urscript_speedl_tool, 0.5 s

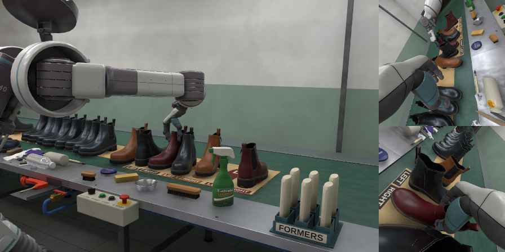R -74 363 1790, 20 98 -5, -75 19 63, 43, tips 22 28 153, 30 91 154, 6 91 154. L -691 191 1841, 2 96 26, -100 1 3, 60, tips 21 -17 153, 30 -98 155, 6 -98 154. Base. Camera 1253, 0 16 99, 100 -1 0

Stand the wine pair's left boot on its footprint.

speedl(in_tool([0.022, -0.010, -0.131, -0.15, 0.64, -0.10]), a=5) # right
rq_move(198) # right
set_thumb([0.000, 0.000, 0.000]) # right
set_index([0.000, 0.000, 0.000]) # right
set_middle([0.000, 0.000, 0.000]) # right
speedl(in_tool([0.000, 0.000, 0.000, 0.00, 0.00, 0.00]), a=5) # left
rq_move(126) # left
set_thumb([0.000, 0.000, 0.000]) # left
set_index([0.000, 0.000, 0.000]) # left
set_middle([0.000, 0.000, 0.000]) # left
set_base([0.000, 0.000, 0.000])
